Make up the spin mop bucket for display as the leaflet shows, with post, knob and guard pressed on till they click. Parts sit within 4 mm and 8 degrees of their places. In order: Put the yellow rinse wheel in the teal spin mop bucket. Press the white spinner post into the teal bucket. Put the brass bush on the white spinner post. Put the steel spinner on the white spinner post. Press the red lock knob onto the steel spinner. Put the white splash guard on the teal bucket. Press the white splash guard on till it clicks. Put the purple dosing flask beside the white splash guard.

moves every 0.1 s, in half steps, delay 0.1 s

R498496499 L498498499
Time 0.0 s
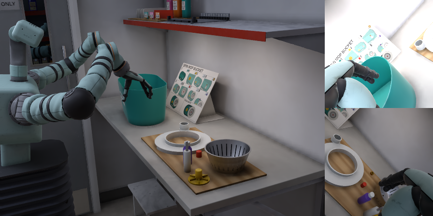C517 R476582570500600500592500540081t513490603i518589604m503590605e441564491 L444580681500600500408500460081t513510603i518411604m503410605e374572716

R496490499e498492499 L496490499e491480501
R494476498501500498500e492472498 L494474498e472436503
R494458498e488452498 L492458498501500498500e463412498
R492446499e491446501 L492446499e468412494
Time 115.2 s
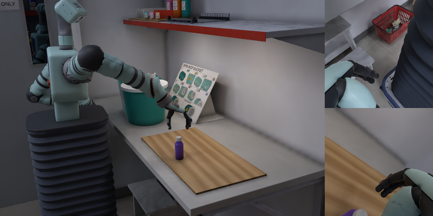C517 R516621586500600501600500505058t513504604i518574605m504574605e443539545 L384680728462577449413451492081t513510603i518411604m503410605e314615729

hold
hold
hold
hold
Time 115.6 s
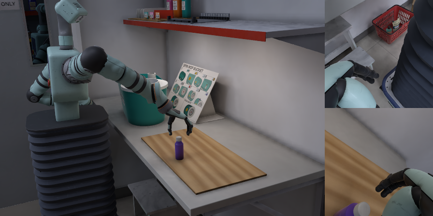C517 R516625585500600500600500504058t513504604i518574605m504574605e444540545 L384680728462577449413451492081t513510603i518411604m503410605e314615729

hold
R502498502
R502498504
hold
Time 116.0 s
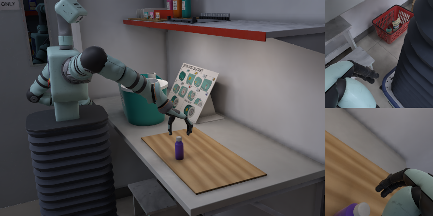C517 R516625585500600500600500504058t513504604i518574605m504574605e445540545 L384680728462577449413451492081t513510603i518411604m503410605e314615729

hold
hold
R496520502
R494544504t500503500i500497500m500497500
R496550504t500506500i500495500m500495500
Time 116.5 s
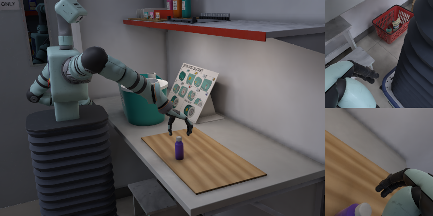C517 R516627585500600500600500504058t513504604i518574605m504574605e446541546 L384680728462577449413451492081t513510603i518411604m503410605e314615729

R498546502i500495500m500495500e526516509
R498540502t500505500i500495500m500495500e524512509
R498530502t500501500i500499500m500499500
R498516500t500504500i500497500m500499500
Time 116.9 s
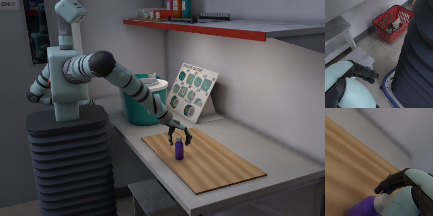C517 R515638586500600501600500504047t513509604i518569605m504569605e451545547 L384680728462577449413451492081t513510603i518411604m503410605e314615729

Rt500501500m500498500
R500496502t500503500m500498500
Rt500508499i500495499m500496499
Rt500504500i500495500m500496500
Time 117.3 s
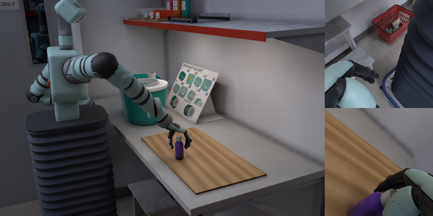C517 R515641586500600500600500504043t513511604i518566605m504567605e453546548 L384680728462577449413451492081t513510603i518411604m503410605e314615729

Rt500504500i500495500m500495500
Rt500503500i500496500m500496500
Ri500496500m500495500
Rt500501500i500499500m499500500
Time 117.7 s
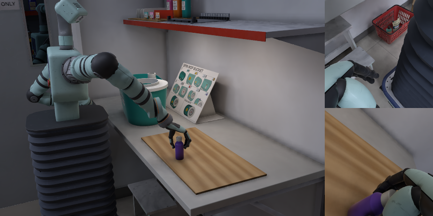C517 R515641586500600500600500504033t513516604i518561605m504562605e453546548 L384680728462577449413451492081t513510603i518411604m503410605e314615729

Rt500505500i500497500m500499500
Rt501510498i500494499m500499499
Rt501512497i500493498m500497499
Rt501513497i499491498m500495499
Ri499490498
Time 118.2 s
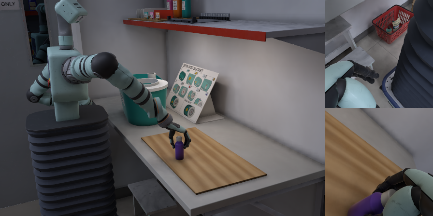C517 R515641586500600500600500504030t513518604i518561605m503561605e453546548 L384680728462577449413451492081t513510603i518411604m503410605e314615729

hold
hold
R498464504500498500500t501513498
R496432512500494500500
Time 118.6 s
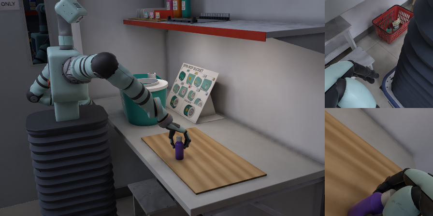C517 R515641586500600500600500504030t513518604i518560605m503560605e453546548 L384680728462577449413451492081t513510603i518411604m503410605e314615729

R493422538500490500500t501513497
R490424564500484500500
R486434584500482500500
R484444594500482500500
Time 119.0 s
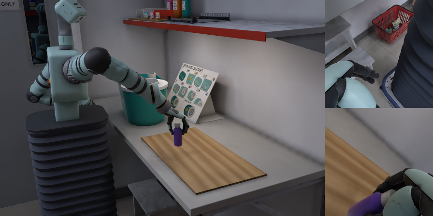C517 R514625593500600500599500511029t513518604i518560605m503560605e447541546 L384680728462577449413451492081t513510603i518411604m503410605e314615729

R485450596500482500500
R485452596500482500500
R485452596500482500500
R485452598502482500500
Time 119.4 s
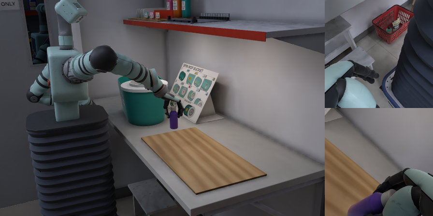C517 R510614614500600500597500525029t513518604i518560605m503560605e453540550 L384680728462577449413451492081t513510603i518411604m503410605e314615729

R485452598502480500500e551488541
R485452596500480502500
R485450596500482500500
R485450596500482500500
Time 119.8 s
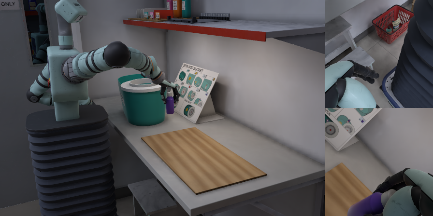C517 R507604636500600500592500539029t513518604i518560605m503560605e464538558 L384680728462577449413451492081t513510603i518411604m503410605e314615728

R485450596500482500500
R483452596502482500500
R483452596502482500500e538474571
R483454596502482500500
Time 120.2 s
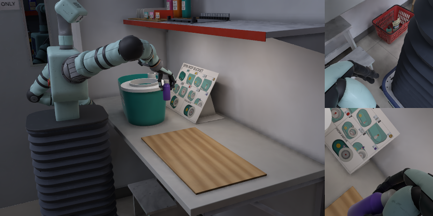C517 R503594657500600500586500551029t513518604i518560605m503560605e475535572 L384680728462577449413451492081t513510603i518411604m503410605e314615728

R481460599502482500500
R481464601500482500500
R479472603500482500500
R477478603502482498500
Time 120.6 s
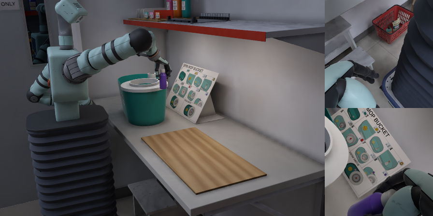C517 R499585679500600499578501562029t513518604i518560605m503560605e482530591 L384680728462577449413451492081t513510603i518411604m503410605e314615729

R477482603502482498500
R477486603502482500500
R477486603502480500500
R479486603502480498500
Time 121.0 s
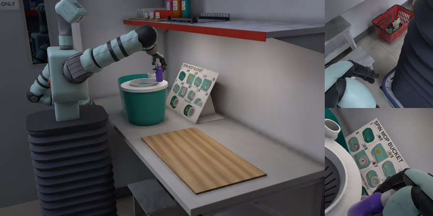C517 R494582702499600499569501572029t513518604i518560605m503560605e486529612 L384680729462577449413451492081t513510603i518411604m503410605e314615729

R477484603504482498500
R477486601504482500500
R479486601502482500500
R479486603502482498500
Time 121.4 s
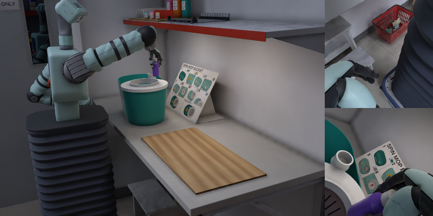C517 R489579726499600499558501582029t513518604i518560605m503560605e484531632 L384680729462577449413451492081t513510603i518411604m503410605e314615729

R477486601504482498500
R479488597504484498500
R484500578502488498500
R489512554
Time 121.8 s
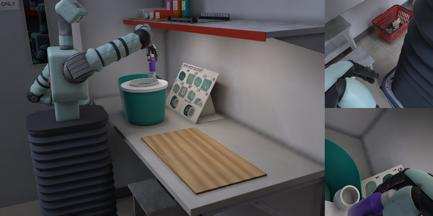C517 R483577749499600499546501589029t513518604i518560605m503560605e476536654 L384680729462577449413451492081t513510603i518411604m503410605e314615729

R497510524
hold
R502498494
R502498496502500500500
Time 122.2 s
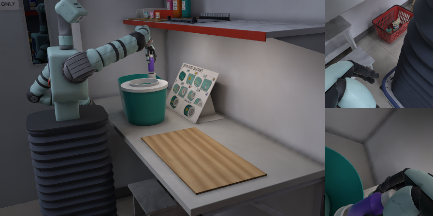C517 R482579757500600499544501590029t513518604i518560605m503560605e471539661 L384680729462577449413451492081t513510603i518411604m503410605e314615728

hold
hold
R498496498
hold
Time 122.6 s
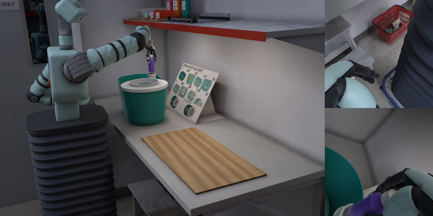C517 R482579757500600500544500590029t513518604i518560605m503560605e471539661 L384680729462577449413451492081t513510603i518411604m503410605e314615729

R498494494
R498494492t500513497
R498496492
hold
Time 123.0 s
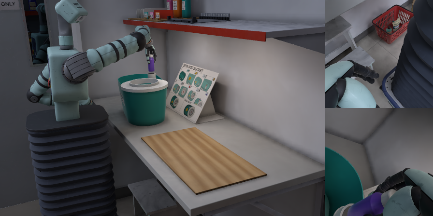C517 R482579756500600500544500590029t513518604i518560605m503560605e471539661 L384680729462577449413451492081t513510603i518411604m503410605e314615729

hold
hold
R498500498
R498504498502500500500
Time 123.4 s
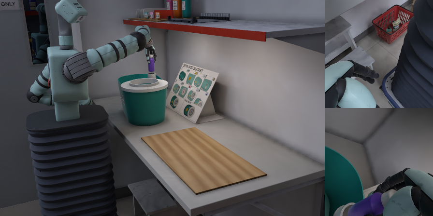C517 R482579756500600500544500590029t512518604i518560605m503560605e472539660 L384680729462577449413451492081t513510603i518411604m503410605e314615729

R498508498
R498508498
R498508498
R498508496e500500500
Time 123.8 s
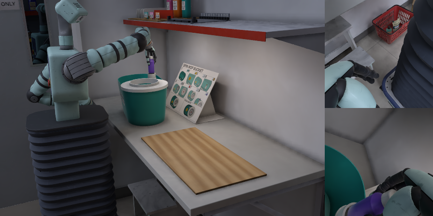C517 R482581756500600501544499590029t512518604i518560605m503560605e472540660 L384680729462577449413451492081t513510603i518411604m503410605e314615729

R498508496e500498498
R498506496
R498508496
R498508498
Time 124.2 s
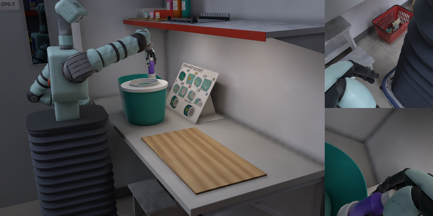C517 R482584756500600501544499590029t512518604i518560605m503560605e472540660 L384680729462577449413451492081t513510603i518411604m503410605e314615728

R498508498
R500508498
R500506496
R498506496
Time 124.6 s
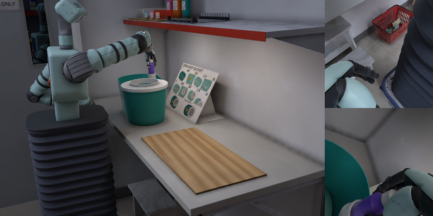C517 R482586756500600501544499590029t512518604i518560605m503560605e473542660 L384680729462577449413451492081t513510603i518411604m503410605e314615728

R498508496
R498508496
R500504498
R500500498
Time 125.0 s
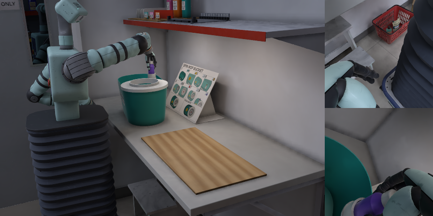C517 R482589756500600501544499590029t512518604i518560605m503560605e473543660 L384680729462577449413451492081t513510603i518411604m503410605e314615728

hold
hold
Rt501509498i500493498m500497499
Rt500503500i500498500m500499500
Rt500499500i500501500m500501500
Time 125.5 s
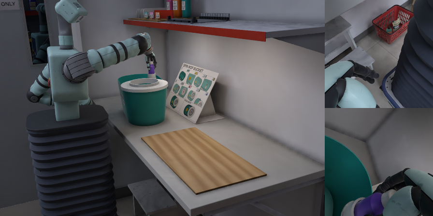C517 R482589756500600501544499590030t512518604i518560605m503560605e473543660 L384680729462577449413451492081t513510603i518411604m503410605e314615728

Rt500499500i500502500m500502500
Rt500499500i500502500m500502500
Rt500498500i500503500m500503500
Rt500495500i500505500m500505500
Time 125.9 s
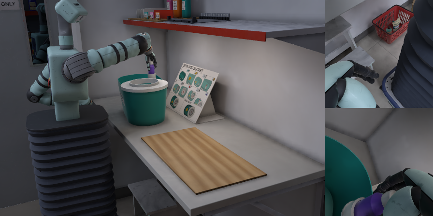C517 R482589756500600501544499590034t512516604i518562605m503562605e473543660 L384680729462577449413451492081t513510603i518411604m503410605e314615728

Rt500496500
hold
hold
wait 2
R498470496t501497500i500503500m501502500
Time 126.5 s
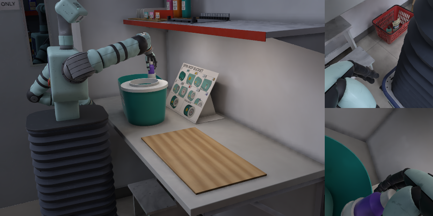C517 R482589756500600501544499590042t512512604i518567605m503567605e473543660 L384680729462577449413451492081t513510603i518411604m503410605e314615728

R498440496t501491500i500508500m501508500
R494420494t500486500i500513500m500513500
R488418486t500484500i500516500m500516500
R469438461
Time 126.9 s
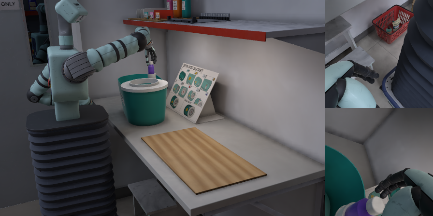C517 R481578756500600501544499590057t513505605i518574606m504574605e472538660 L384680729462577449413451492081t513510603i518411604m503410605e314615728

R448466435
R440484424e520452435
R438494424
R436496424
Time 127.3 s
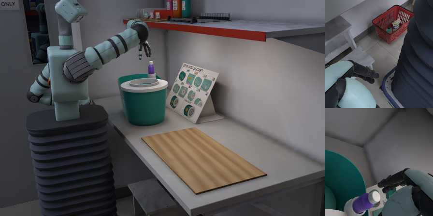C517 R472570744501600502544498590080t513493604i518586605m504585605e475528649 L384680729462577449413451492081t513510603i518411604m503410605e314615728

R436496426
R436496426
R438496424
R442496427
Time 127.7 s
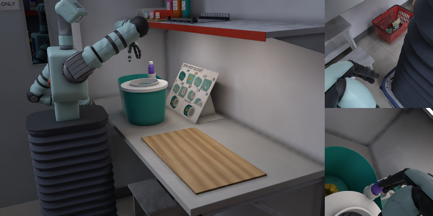C517 R458569728501600502544498590080t513493604i518586605m504585605e477520637 L384680729462577449413451492081t513510603i518411604m503410605e314615729

R446498433
R459498451
R473498467
R488498482
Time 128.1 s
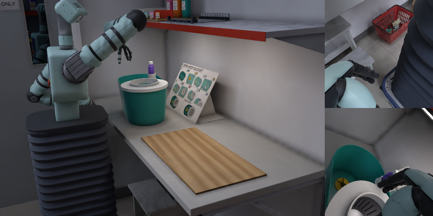C517 R447569715500600502544498590080t513493604i518586605m504585605e475513629 L384680728462577449413451492081t513510603i518411604m503410605e314615729

hold
hold
hold
hold
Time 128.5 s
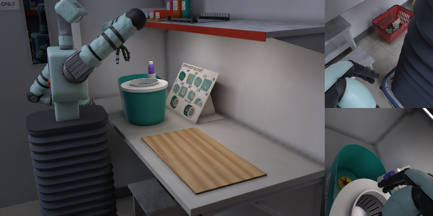C517 R446569713500600501544499590080t513493604i518586605m504585605e475512628 L384680729462577449413451492081t513510603i518411604m503410605e314615729

hold
R500500498
hold
hold
hold
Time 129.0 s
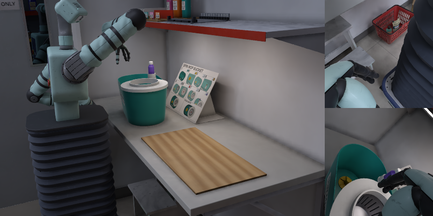C517 R446569713500600501544499590080t513493604i518586605m504585605e475513629 L384680729462577449413451492081t513510603i518411604m503410605e314615729

hold
hold
hold
hold
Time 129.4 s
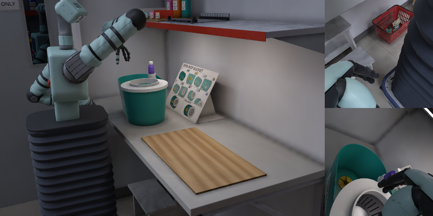C517 R446569713500600501544499590080t513493604i518586605m504585605e475513629 L384680729462577449413451492081t513510603i518411604m503410605e314615729

hold
hold
hold
hold
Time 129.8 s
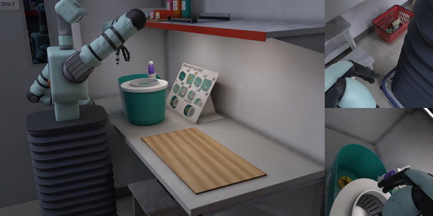C517 R446569713500600501544499590080t513493604i518586605m504585605e475513629 L384680729462577449413451492081t513510603i518411604m503410605e314615729

done
